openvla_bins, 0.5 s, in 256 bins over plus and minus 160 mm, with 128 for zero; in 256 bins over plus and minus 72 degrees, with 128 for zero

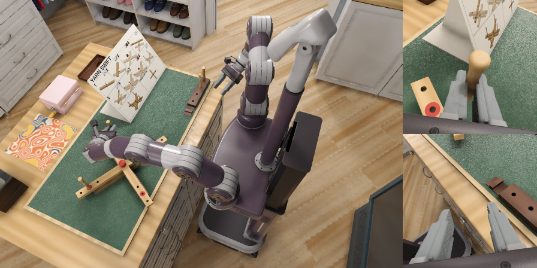R 89 -219 1365, -62 73 27, -60 -67 43, 46. L -411 -26 1283, 3 -45 89, 100 -1 -4, 13. Base. Camera 1214, -3 -51 -86

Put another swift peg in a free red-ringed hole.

128 128 128 128 128 128 125 114 137 123 128 126 126 0 128 128 128
